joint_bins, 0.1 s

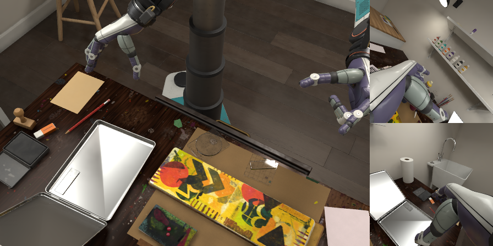R joints -10 -6 -1 141 125 110 -87, 299 -319 278, 42 -19 -89, -41 -91 0, 93, tips 15 -10 122, 21 103 119, 4 105 123, -13 105 119, -28 101 98. L joints 25 34 -33 100 73 -19 59, 576 43 382, 16 -98 -7, -99 -17 4, 65, tips 15 10 122, 16 -103 119, 6 -36 87, -9 -32 80, -19 -33 72. Torso joints 564. Camera 910 -291 896, -57 13 -81, 23 97 0

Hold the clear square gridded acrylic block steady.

128 128 128 128 128 128 128 255 128 128 128 126 128 128 128 117 129 128 122 130 128 126 129 128 128 128 128 128 128 128 178 128 128 128 128 128 128 128 128 128 128 129 127 128 128 128 128
